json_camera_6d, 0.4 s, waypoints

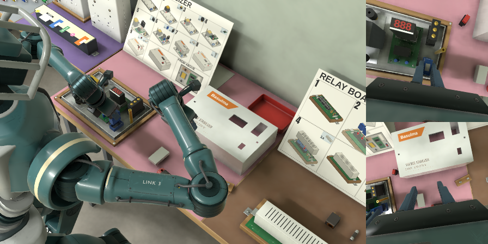R 8 1 1372, 28 36 89, 75 50 -44, 51. L -231 -25 1532, 28 37 88, 74 51 -45, 17. Base. Camera 1214, 0 -65 -76
{"right": {"position": [0.008, 0.001, 1.372], "rotation": [0.603, -0.788, 0.123, 0.746, 0.502, -0.438], "gripper": 0.051}, "left": {"position": [-0.231, -0.025, 1.532], "rotation": [0.614, -0.778, 0.133, 0.738, 0.506, -0.447], "gripper": 0.017}, "base": [0.000, 0.000, 0.000]}

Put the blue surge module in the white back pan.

{"right": {"position": [0.008, 0.001, 1.372], "rotation": [0.603, -0.788, 0.123, 0.746, 0.502, -0.438], "gripper": 0.051}, "left": {"position": [-0.229, -0.019, 1.539], "rotation": [0.621, -0.771, 0.141, 0.738, 0.515, -0.437], "gripper": 0.000}, "base": [0.000, 0.000, 0.000]}
